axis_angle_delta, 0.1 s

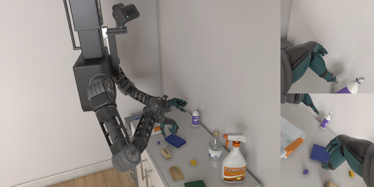R 371 -102 75, 0 -1 -100, 94 35 0, 40, tips 15 19 124, 24 74 125, 7 74 125, -10 40 66. L 517 157 93, 86 -23 -45, -26 -97 0, 86, tips 15 3 124, 21 -97 126, 4 -98 125, -12 -98 122. Base. Camera 231 -1313 955, 0 90 -44, 100 -4 -9

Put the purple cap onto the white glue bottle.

right position: -1.6 1.1 0.4; rotation: 0.00 -0.04 -1.00 14.0; gripper: 4.0; thumb: 0.0 0.0 0.0; index: 0.0 0.0 0.0; middle: 0.0 -0.1 0.0; ring: 0.0 0.0 0.0
left position: 0.0 0.0 0.0; gripper: 8.6; thumb: 0.0 0.0 0.0; index: 0.0 0.0 0.0; ring: 0.0 0.0 0.0
base: 0.0 0.0 0.0
